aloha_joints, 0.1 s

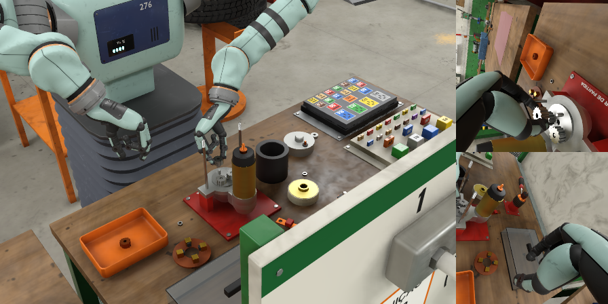R joints 130 87 -123 123 114 -40 23, 447 -217 252, 0 0 -100, 76 65 0, 14, tips 12 21 105, 13 58 105, 5 37 62. L joints 101 47 -105 125 46 -38 44, 401 -4 112, 42 0 -91, 0 100 0, 8, tips 13 -25 104, 13 -54 105, 5 -37 53. Torso joints 279. Base. Camera 1133 -520 795, -64 48 -60, 62 79 -3
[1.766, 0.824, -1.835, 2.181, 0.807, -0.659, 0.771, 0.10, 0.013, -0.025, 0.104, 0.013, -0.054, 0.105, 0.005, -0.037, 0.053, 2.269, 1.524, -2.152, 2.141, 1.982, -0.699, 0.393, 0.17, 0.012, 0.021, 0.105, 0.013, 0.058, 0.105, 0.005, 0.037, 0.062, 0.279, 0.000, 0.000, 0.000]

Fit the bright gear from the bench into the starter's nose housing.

[1.721, 0.814, -1.829, 2.169, 0.768, -0.670, 0.775, 0.00, 0.013, -0.033, 0.102, 0.014, -0.047, 0.104, 0.005, -0.037, 0.054, 2.268, 1.524, -2.152, 2.141, 1.983, -0.698, 0.393, 0.18, 0.012, 0.021, 0.105, 0.013, 0.058, 0.105, 0.005, 0.037, 0.061, 0.279, 0.000, 0.000, 0.000]
